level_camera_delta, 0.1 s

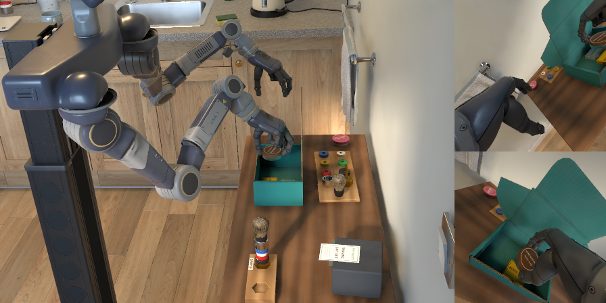R 73 884 1572, 2 100 -1, 100 -2 -5, 52, tips 15 9 124, 23 76 125, 6 76 125, -10 42 56, -22 41 51. L 89 828 1858, 12 99 -7, -89 14 44, 81, tips 15 1 125, 23 -94 126, 6 -95 125, -10 -40 66, -22 -39 59. Base. Camera 1000, -3 49 87, 100 7 0

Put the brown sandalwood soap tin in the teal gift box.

R509502539501504502485t500512499i499495499m500494498r500500501l501500500 L500500500500500500499t500500500i500500500m500500500r500500500l500500500 B500500500
